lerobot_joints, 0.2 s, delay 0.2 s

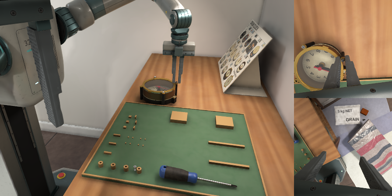R joints 150 71 -116 105 -63 115 -109, 428 -487 347, 0 0 -100, -58 -81 0, 92. L joints 119 47 -126 113 -77 70 152, 553 286 82, 0 0 -100, 100 9 0, 13. Torso joints 618. Base. Camera 626 -665 508, -19 86 -48, 98 21 0
{"right_j1.pos": 150.2, "right_j2.pos": 71.3, "right_j3.pos": -116.0, "right_j4.pos": 105.2, "right_j5.pos": -63.4, "right_j6.pos": 115.3, "right_j7.pos": -108.6, "right_grip.pos": 72, "left_j1.pos": 119.4, "left_j2.pos": 47.4, "left_j3.pos": -126.3, "left_j4.pos": 112.9, "left_j5.pos": -76.5, "left_j6.pos": 70.4, "left_j7.pos": 152.2, "left_grip.pos": 10, "t1.pos": 618.5, "forward.pos": 0.0, "left.pos": 0.0, "turn_left.pos": 0.0}

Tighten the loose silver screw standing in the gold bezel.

{"right_j1.pos": 150.2, "right_j2.pos": 71.2, "right_j3.pos": -116.0, "right_j4.pos": 105.2, "right_j5.pos": -63.4, "right_j6.pos": 115.3, "right_j7.pos": -108.6, "right_grip.pos": 72, "left_j1.pos": 117.5, "left_j2.pos": 48.1, "left_j3.pos": -123.6, "left_j4.pos": 112.9, "left_j5.pos": -77.6, "left_j6.pos": 72.3, "left_j7.pos": 124.5, "left_grip.pos": 2, "t1.pos": 618.4, "forward.pos": 0.0, "left.pos": -0.1, "turn_left.pos": 0.0}
